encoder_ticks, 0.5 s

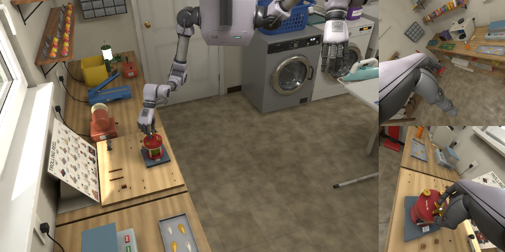R joints 5 11 104 8 -70 6, 511 -335 160, 2 0 -100, 100 -6 2, 19, tips 15 23 124, 23 70 125, 5 43 74, -11 40 66, -27 37 59. L joints -23 142 75 -27 43 166, 592 425 635, 0 0 -100, -100 0 0, 96, tips 15 12 123, 26 -105 124, 5 -106 125, -16 -106 122, -40 -102 103. Torso joints 754. Base. Camera 1687 240 1127, -77 -24 -59, -24 97 -7
2099,2176,3226,2140,1255,2118,19,15,23,124,23,70,125,5,43,74,-11,40,66,-27,37,59,1785,3667,2899,1745,2535,3941,96,15,12,123,26,-105,124,5,-106,125,-16,-106,122,-40,-102,103,754,0,0,2048

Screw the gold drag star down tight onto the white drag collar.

2098,2176,3223,2140,1259,2120,12,15,27,124,23,65,125,5,44,74,-12,40,65,-27,37,59,1785,3667,2899,1745,2535,3941,96,15,12,123,26,-105,124,5,-106,125,-16,-106,122,-40,-102,103,754,0,0,2048
